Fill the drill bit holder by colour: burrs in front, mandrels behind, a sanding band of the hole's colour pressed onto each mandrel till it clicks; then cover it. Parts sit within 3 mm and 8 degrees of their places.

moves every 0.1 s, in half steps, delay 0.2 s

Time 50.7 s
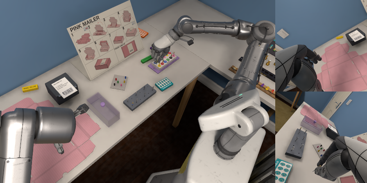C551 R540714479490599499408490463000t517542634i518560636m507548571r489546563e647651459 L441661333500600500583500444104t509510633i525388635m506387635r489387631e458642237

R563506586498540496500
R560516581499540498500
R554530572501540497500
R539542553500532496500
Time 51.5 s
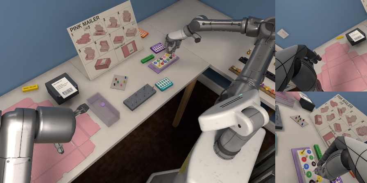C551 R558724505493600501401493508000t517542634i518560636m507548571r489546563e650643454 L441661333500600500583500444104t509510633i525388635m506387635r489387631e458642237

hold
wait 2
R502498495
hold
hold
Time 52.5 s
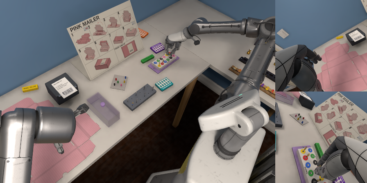C551 R558726504494600502401493509000t517542634i518560636m507548571r489546563e650644454 L441661333500600500583500444104t509510633i525388635m506387635r489387631e458642238

R502518499t501505499i500495499
R502518499t500502500i500498500
R501516497t500499500i500500499
R501508497i500500499
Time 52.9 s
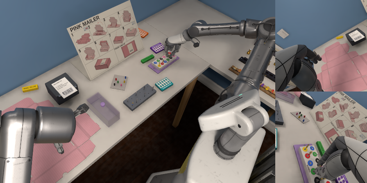C551 R558730504494600502401493509000t517541635i517560636m507548571r489546563e650645455 L441661333500600500583500444104t509510633i525388635m506387635r489387631e458642238

R501502497t500499499i500501499
Ri500502500
Rt500497500i500504500
Rt500496500i500504500
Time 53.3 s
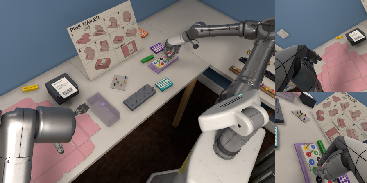C551 R558731504493600502401493509000t517540634i517561635m507548572r489546563e650646455 L441661333500600500583500444104t509510633i525388635m506387635r489387631e458642238

Rm500500502r500499502
Rm500498504r500498505
R502494499i499501500m500499505r500499506
R501476497m500499505r500499505
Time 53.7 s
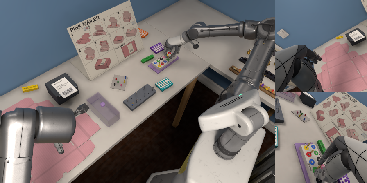C551 R558731504493600502401493509004t516536634i517565635m507548573r489545565e650646455 L441661333500600500583500444104t509510633i525388635m506387635r489387631e458642238

R498454495500498500500m500500504r500500503
R484442474500486500500
R471446449500472500500m500500502r500500501
R457466427499462498500
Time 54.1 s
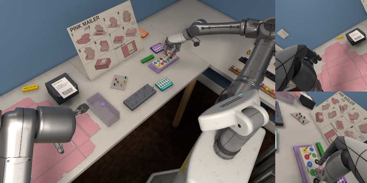C551 R557724502493600502400493505004t516536634i517565635m507547579r489544570e650643454 L441661333500600500583500444104t509510633i525388635m506387635r489387631e458642238

R447486416499460498500
R442496410498460501500
R444498409498460501500
R443498407498460501500
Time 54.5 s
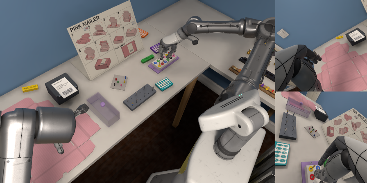C551 R547720487494600500403494479004t516536634i517565635m507547580r489544571e649648457 L440662333500600500583500444104t509510633i525388635m506387635r489387631e458642238

R444500409498462501500
R444498409498462501500
R444498409498460501500e447570543
R444500409500460500500e434566543
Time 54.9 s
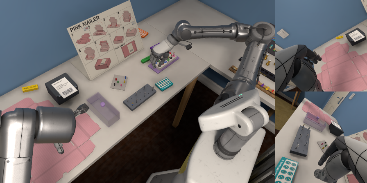C551 R535720468494600498412494453004t516536634i517565635m507547580r489544571e643660465 L441661333500600500583500444104t509510633i525388635m506387635r489387631e458642238

R442502410500462500500
R443504407498462501500
R444506409498460501500
R444506409498460501500
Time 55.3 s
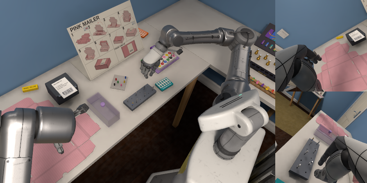C551 R523721450495600496428494430004t516536634i517565635m507547580r489544571e628673473 L440662333500600500583500444104t509510633i525388635m506387635r489387631e458642238

R444508409498462501500
R446510413500462500500
R450512417500464500500e391538505
R457510429500470500500
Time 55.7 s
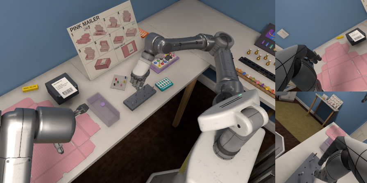C551 R512723432497600495451494413004t516536634i517565635m507547580r489544571e607685477 L440662333500600500583500444104t509510633i525388635m506387635r489387631e458642238

R469508446498478501500
R484502470498488501500
hold
R502498499
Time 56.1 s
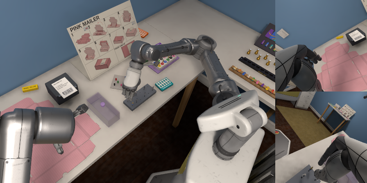C551 R504725420498600494466494406004t516536634i517565635m507547580r489544571e592690477 L440662333500600500583500444104t509510633i525388635m506387635r489387631e458643238

hold
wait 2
R503500501
hold
hold
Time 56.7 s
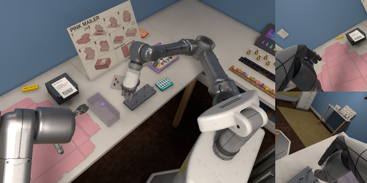C551 R504725420498600494466494406004t516536634i517565635m507547580r489544571e592690477 L440662333500600500583500444104t509510633i525388635m506387635r489387631e458643238

hold
R511516495501500506500
R517532490503500512500
R516540491502500510500
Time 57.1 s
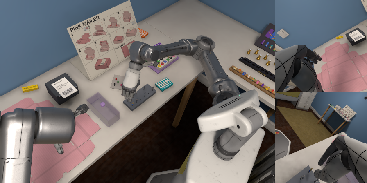C551 R505726420497600494466493406004t516536634i517565635m507547580r489544571e593690477 L440662333500600500583500444104t509510633i525388635m506387635r489387631e458643238

R506536495
R502524499501500502500
hold
hold
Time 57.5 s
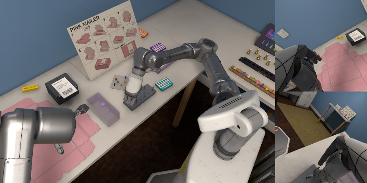C551 R506733419492600495466493406004t516536634i517565635m507547580r489544571e597694477 L440662333500600500583500444104t509510633i525388635m506387635r489387631e458643238

Rt500501500i500499500
Rt501504500i501496500
hold
Rt500504500i500496500
Rt501503500i500496500
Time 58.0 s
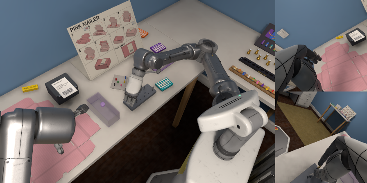C551 R506733419492600496466493406000t517539634i518562635m507547580r489544571e597694477 L440662333500600500583500444104t509510633i525388635m506387635r489387631e458643238

Rt500503500i500496500
Rt501504500i501495500
Rt500502499i500497499
Rt500507497i501493497m500500498r500500498
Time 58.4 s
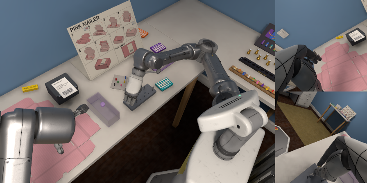C551 R506733419492600496466493406000t517541635i517560636m507547580r489544571e597694477 L440662333500600500583500444104t509510633i525388635m506387635r489387631e458643238

Rt501511496i502490495m500500496r500500497
Rt501511496r500500497
Rt501511497m500500496r500500497
Rt501510497m500500497r500500497
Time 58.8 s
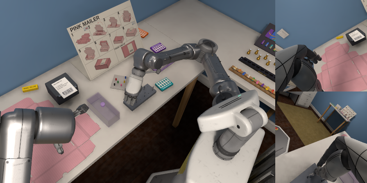C551 R506733419492600496466493406000t517542634i518558635m507547577r489544568e597694477 L440662333500600500583500444104t509510633i525388635m506387635r489387631e458643238

Rt500510497m500500497r500500497
Rt501510497m500500497r500501497
R502496499t501509497i501491497m500500497r500501497
R502480499t501507498i501492498m500500497r500501497
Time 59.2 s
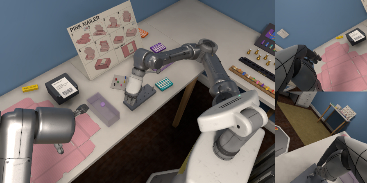C551 R506733419492600496466493406000t517542634i518559635m507547573r489544565e597694477 L440662333500600500583500444104t509510633i525388635m506387635r489387631e458643238

R503462501t501506498i501493498m500500497r500501497
R512442517t500506498i501494498m500501498
R523434536r500501499
R537438564t501505498i501495498r500501501
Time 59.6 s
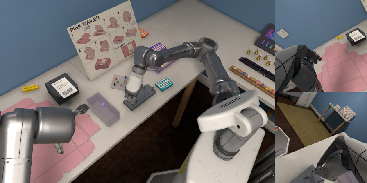C551 R507727420492600496466493406000t517542634i518559635m507547569r489546561e597691477 L440662333500600500583500444104t509510633i525388635m506387635r489387631e458643238

R551452585r500500501
R558466597m500500501e574462498
R560474600r500499501e566464495
R559480603e558468492
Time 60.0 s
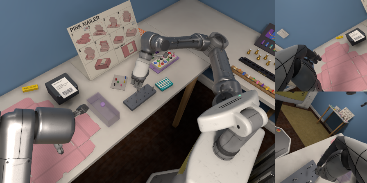C551 R515717434491600496466493406000t517542634i518559635m507548569r489546562e606684477 L440662333500600500583500444104t509510633i525388635m506387635r489387631e458643238

R558488601m500500501r500500501e551478491
R553494588499510498500e552476488
R547498575499520498500i500496499
R539500562499530498500
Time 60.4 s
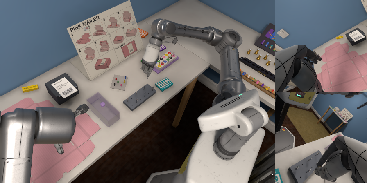C551 R528714456491599495464492407000t517542634i518559635m507548571r489545563e623676475 L440662333500600500583500444104t509510633i525388635m506387635r489387631e458642237

R533500553501536497500
R530498548501540497500
R530500548499540498500
R530500548497540499500
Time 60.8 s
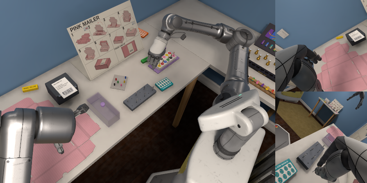C551 R535714468491600496443492418000t517542634i517560636m507548571r489546563e634669470 L441661333500600500583500444104t509510633i525388635m506387635r489387631e458642237

R530502548499540498500
R529500546499540498500t501504499i501495498m500500501r500500501
R529502546499542498500
R530502548499542498500
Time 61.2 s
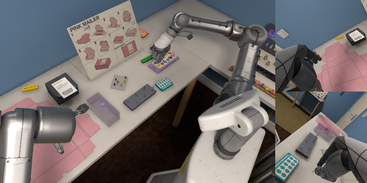C551 R540714478492600497422492438000t517542634i517559635m507548571r489546563e642661465 L441661333500600500583500444104t509510633i525388635m506387635r489387631e458642238

R530502548499540498500
R530502548499540498500
R529504546499540498500
R529506546499540498500
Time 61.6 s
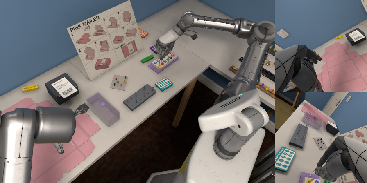C551 R546715488492600498407492463000t517541634i518559635m507548572r489546564e647652460 L441661333500600500583500444104t509510633i525388635m506387635r489387631e458642238

R529510544500540500500
R526520539500540500500
R520532530499538498500
R512540517499532498500
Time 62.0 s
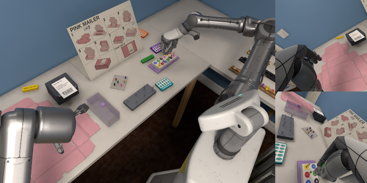C551 R552718498493600499401493491000t517541634i518559635m507548572r489546564e649646456 L441661333500600500583500444104t509510633i525388635m506387635r489387631e458642238

R505540506500524500500
R502526499
R501510497502504499500
hold
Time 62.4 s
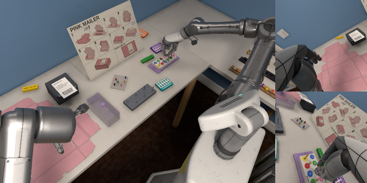C551 R553725500493600499401493509000t517541634i518559635m507548572r489546564e649645455 L441662333500600500583500444104t509510633i525388635m506387635r489387631e458642238

hold
R502504499
R502512499
R501518497
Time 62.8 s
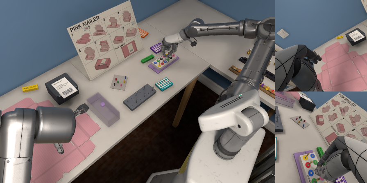C551 R553726500494600500401494509000t517541634i518559635m507548572r489546564e649645455 L441661333500600500583500444104t509510633i525388635m506387635r489387631e458642238

R501518497t501504499i501497499
R501518497t500501500i500499500
R502516499t500499500i500501500
hold
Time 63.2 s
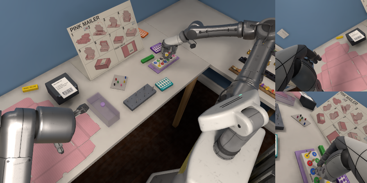C551 R553730500494600500401494509000t517541634i518560635m507548572r489546564e649647456 L441661333500600500583500444104t509510633i525388635m506387635r489387631e458642238

R502502499t500499500i500501500
Rt500499500
Rt500497500i500502500
R501498497
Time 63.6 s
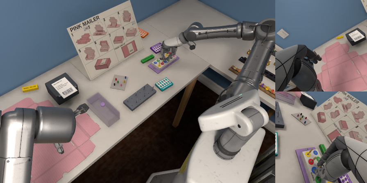C551 R553732500494600500401494509000t517540634i518561635m507548572r489546564e649648457 L441661333500600500583500444104t509510633i525388635m506387635r489387631e458642238

Ri499503500m500500502r500499502
R501486497t500499500m500499505r500498505
R501466497t500499500i499502500m500499505r500499505
R499450492500492500500m499499505r500499505
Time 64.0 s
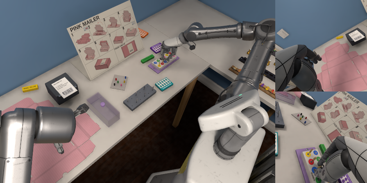C551 R553732500494600500401494509002t516537634i517563635m507548573r489545565e649648457 L441661333500600500583500444104t509510633i525388635m506387635r489387631e458642238

R494446481500478500500i500501500
R487458466500466500500m500500502
R483478453500462500500m500501502r500500501
R481494447500462500500
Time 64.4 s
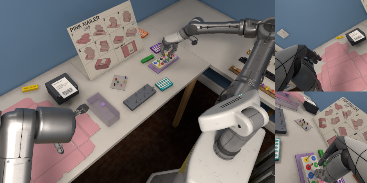C551 R552722497494600499400494496003t516537634i517565635m507547579r489543571e649646456 L441661333500600500583500444104t509510633i525388635m506387635r489387631e458642238

R477500444498462501500m500500501
R477502443498462501500
R478502442500464500500
R479502444500464500500
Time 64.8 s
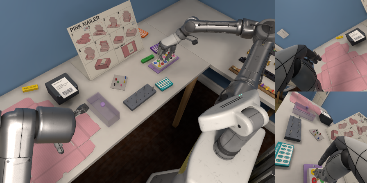C551 R547722486494600497405493469003t516537634i517565635m507547580r489543571e648651459 L441661333500600500583500444104t509510633i525388635m506387635r489387631e458642238

R477504444500462500500
R477504443498462501500
R477504443500462500500
R477502444500464500500
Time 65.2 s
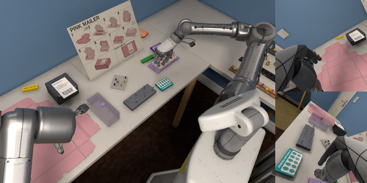C551 R543723475495600496416494446003t516537634i517565635m507547580r489544571e645659463 L441661333500600500583500444104t509510633i525388635m506387635r489387631e458642238

R479502444500464500500e466544526
R479502444498462501500e461544526
R477502443500462500500e457546526
R477504443500462500500
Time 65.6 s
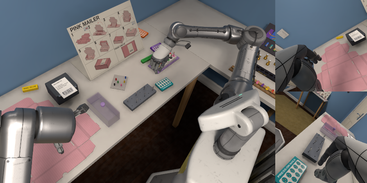C551 R538723463496600495434494426003t516537634i517565635m507547580r489544571e639667468 L441661333500600500583500444104t509510633i525388635m506387635r489387631e458642237

R477504443500464500500
R478504446500464500500
R482502449500466500500
R485500461500474500500
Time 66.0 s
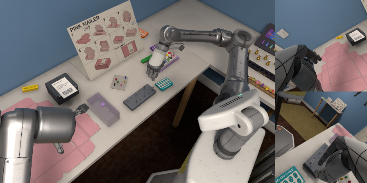C551 R534724453497600495452494412003t516537634i517565635m507547580r489544571e632674472 L440662333500600500583500444104t509510633i525388635m506387635r489387631e458642237

R493500479
hold
hold
hold
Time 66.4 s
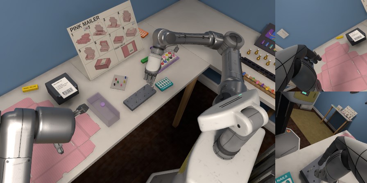C551 R531725447498600495466494406003t516537634i517565635m507547580r489544571e624680475 L440662333500600500583500444104t509510633i525388635m506387635r489387631e458642237

R511514495496500506500
R517530490495500509500
R516538491497500508500
R507534497
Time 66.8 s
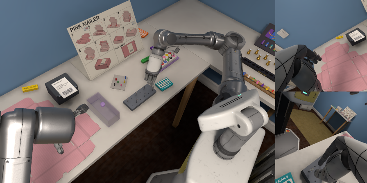C551 R533728446495600493466491406003t516537634i517565635m507547580r489544571e627680474 L440662333500600500583500444104t509510633i525388635m506387635r489387631e458642237

R501522497
hold
hold
R502498499i500499500
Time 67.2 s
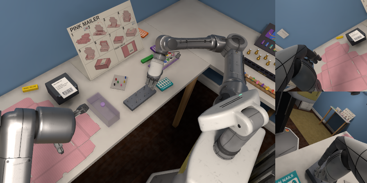C551 R533733446493599492466490406003t516537634i517565635m507547580r489544571e628682473 L440662333500600500583500444104t509510633i525388635m506387635r489387631e458642237

Rt500503500i500496500
hold
R502498499t500503500i500495500
Rt501503500i501495500
Rt501503500i501495500
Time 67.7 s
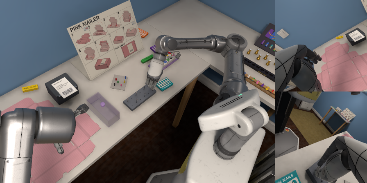C551 R533733446493599492466491406000t517539634i517561636m507547580r489544571e628682473 L440662333500600500583500444104t509510633i525388635m506387635r489387631e458642237

Rt500499500i500498500
Rt500503499i500495498m500500499r500500499
Rt500508497i501492496m500500497r500500497
Rt501512496i502489495m500500496
